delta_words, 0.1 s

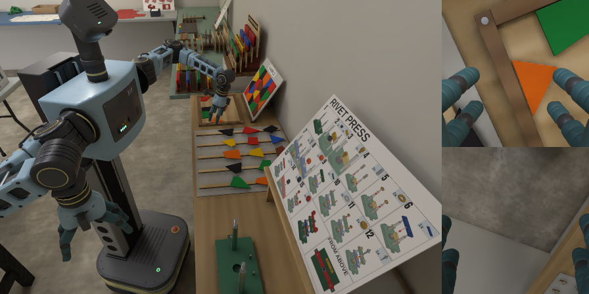R -282 518 319, -1 100 0, 86 0 50, 112, tips 19 -66 131, 19 66 131, -19 66 131, -19 -66 131. L -28 699 1111, -23 97 6, 27 0 96, 65, tips 18 41 131, 19 -40 131, -19 -40 131, -19 40 131. Base. Camera 747, 0 63 78, 100 0 0

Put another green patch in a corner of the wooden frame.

R right 1r500500500 L right 26 up 5 near 72 ccw 2 open 4t500502500i500497500m500497500r500503500 B500500500
